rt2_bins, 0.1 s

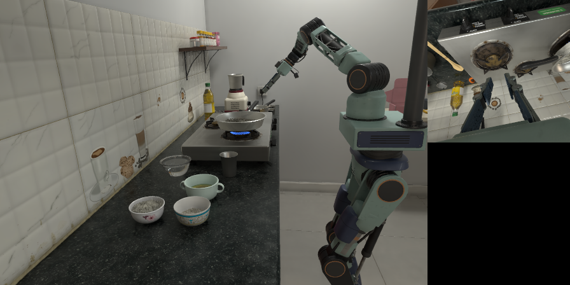R 427 -579 268, 68 7 -73, -10 99 0, 34. Base. Camera 340 1206 501, 22 -93 -29, -98 -21 -6

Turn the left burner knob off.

0 128 128 128 128 128 128 191 128 141 128
